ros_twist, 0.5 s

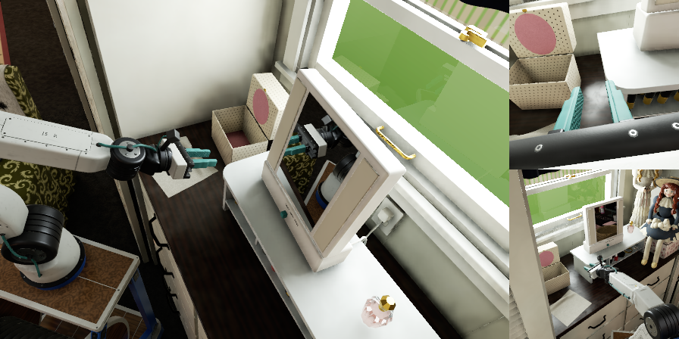R 510 -436 1224, 65 -68 -35, -70 -71 9, 33. Camera -75 -657 1895, 66 10 -75, 27 -96 11

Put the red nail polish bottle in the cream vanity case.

twist: {linear: {x: -0.182, y: -0.128, z: -0.059}, angular: {x: 0.11, y: 0.06, z: -0.13}}
gripper: {position: 0.033}
